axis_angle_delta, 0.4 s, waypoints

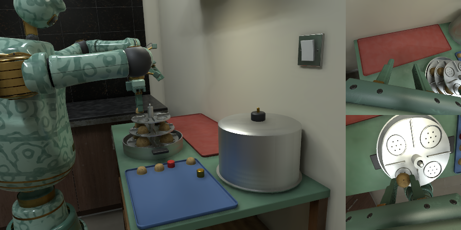R 424 79 172, 1 0 -100, 1 -100 0, 30. L 569 296 267, 56 -30 -77, -48 -88 -1, 44. Base. Camera 279 -996 399, 25 94 -24, 96 -27 -6

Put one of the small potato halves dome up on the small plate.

right position: 0.1 -0.1 -0.9; rotation: 0.40 0.16 -0.90 0.5; gripper: 0.0
left position: 0.0 0.1 0.0; rotation: -0.68 0.49 -0.55 0.5
base: 0.0 0.0 0.0
